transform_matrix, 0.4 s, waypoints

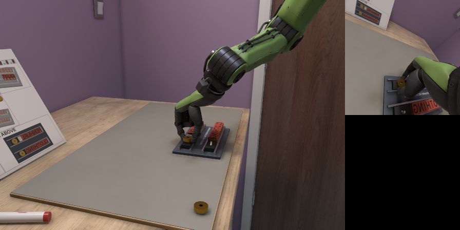R 279 -431 43, 0 2 -100, 16 -99 -2, 9, tips 13 30 124, 16 64 125, 7 43 66, -10 41 58. Base. Camera 711 135 320, -53 -79 -29, -83 56 0
matrix: 0.987 0.158 0.003 0.279 0.158 -0.987 0.022 -0.431 0.007 -0.021 -1.000 0.043; gripper: 0.009; thumb: 0.013 0.030 0.124; index: 0.016 0.064 0.125; middle: 0.007 0.043 0.066; ring: -0.010 0.041 0.058
base: 0.000 0.000 0.000

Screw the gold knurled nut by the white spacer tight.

matrix: 1.000 -0.017 -0.008 0.280 -0.017 -1.000 0.023 -0.432 -0.009 -0.023 -1.000 0.044; gripper: 0.000; thumb: 0.018 0.048 0.119; index: 0.018 0.049 0.120; middle: 0.007 0.044 0.064; ring: -0.010 0.042 0.056
base: 0.000 0.000 -0.001
